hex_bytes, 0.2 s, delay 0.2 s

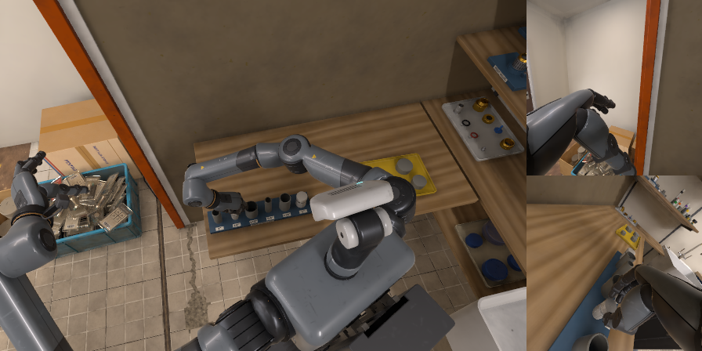R -132 1119 524, -1 100 -1, 98 1 22, 27, tips 17 25 124, 25 68 125, 6 69 125, -13 42 57. L -464 637 385, 13 67 73, 81 36 -47, 96, tips 17 13 122, 29 -106 123, 6 -107 125, -18 -107 121. Camera 1208, -2 86 51, 100 2 0

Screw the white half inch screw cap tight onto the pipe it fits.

8057F882D7E880025AAC88008008008057FB80F8008008008037F18378077FF8087FF800801000800800800800800800800800800800800800
